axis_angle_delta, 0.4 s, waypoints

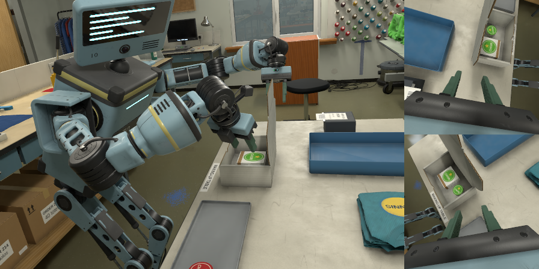R 600 -229 1040, 15 54 -83, 94 -33 -4, 45. L 641 209 1036, 2 -51 -86, -100 -4 0, 46. Base. Camera 787 -1050 1412, -32 87 -36, 95 30 -12

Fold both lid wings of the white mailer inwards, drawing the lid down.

right position: 6.0 0.5 -0.1; rotation: 0.07 -0.10 0.99 21.8
left position: 0.0 0.0 0.0
base: 0.0 0.0 0.0
